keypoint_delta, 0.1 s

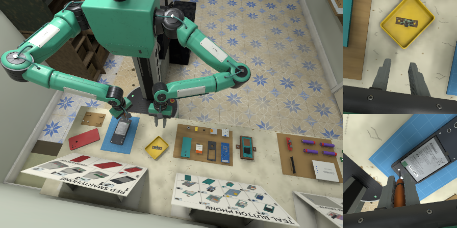R -272 860 458, 0 100 1, -65 1 -76, 15. L -71 832 394, -6 94 -33, -99 0 16, 31. Base. Camera 1751, -1 88 48, 100 2 0

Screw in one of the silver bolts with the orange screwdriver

R500501500483500495521500508 L500501500
